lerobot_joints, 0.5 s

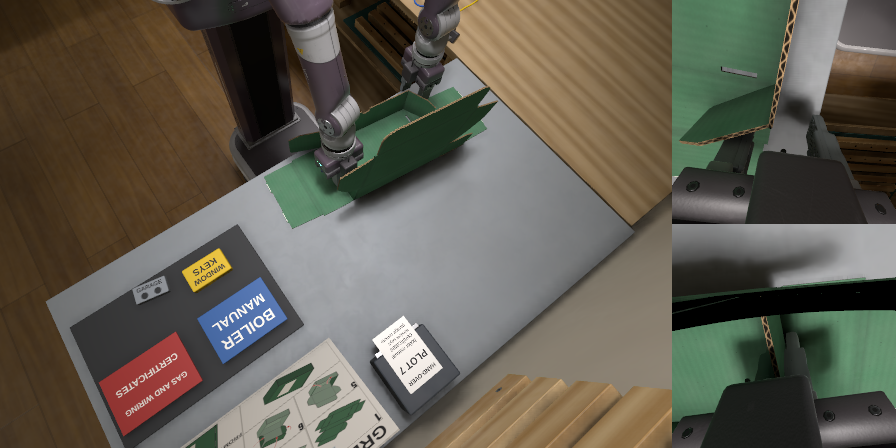R joints -14 50 33 77 -4 14 19, 475 -87 836, 10 1 -100, -2 -100 -1, 7. L joints 3 40 39 95 0 7 -97, 389 204 847, -1 0 -100, -100 9 1, 52. Torso joints 794. Base. Camera 777 -339 1607, -26 22 -94, 58 81 3
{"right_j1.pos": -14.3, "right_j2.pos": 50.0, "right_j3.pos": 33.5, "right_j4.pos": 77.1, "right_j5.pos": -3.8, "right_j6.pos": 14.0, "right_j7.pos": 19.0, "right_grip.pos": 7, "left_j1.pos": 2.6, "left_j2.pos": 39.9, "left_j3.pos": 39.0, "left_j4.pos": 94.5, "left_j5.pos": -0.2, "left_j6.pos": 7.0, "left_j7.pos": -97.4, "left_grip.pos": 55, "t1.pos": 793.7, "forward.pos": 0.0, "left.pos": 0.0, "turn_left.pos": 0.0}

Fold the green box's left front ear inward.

{"right_j1.pos": -14.3, "right_j2.pos": 51.4, "right_j3.pos": 33.3, "right_j4.pos": 76.0, "right_j5.pos": -3.8, "right_j6.pos": 14.2, "right_j7.pos": 18.9, "right_grip.pos": 6, "left_j1.pos": -0.8, "left_j2.pos": 42.3, "left_j3.pos": 36.6, "left_j4.pos": 90.7, "left_j5.pos": 1.4, "left_j6.pos": 10.5, "left_j7.pos": -97.8, "left_grip.pos": 68, "t1.pos": 792.9, "forward.pos": -0.1, "left.pos": 0.1, "turn_left.pos": 0.0}
